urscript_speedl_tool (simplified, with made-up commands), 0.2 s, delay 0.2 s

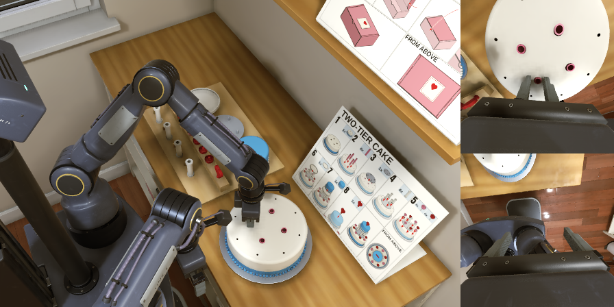R -100 906 415, 0 100 0, 47 0 -88, 110. L 45 1134 663, 1 100 -1, -6 -1 -100, 26. Base. Camera 1238, -1 78 62, 100 1 0

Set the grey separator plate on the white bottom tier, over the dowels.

right: speedl(in_tool([-0.001, 0.002, 0.000, 0.00, 0.00, 0.00]), a=5)
right: rq_move(0)
left: speedl(in_tool([-0.036, -0.098, -0.145, 0.01, -0.01, -0.13]), a=5)
left: rq_move(103)
set_base([0.000, 0.000, 0.00])
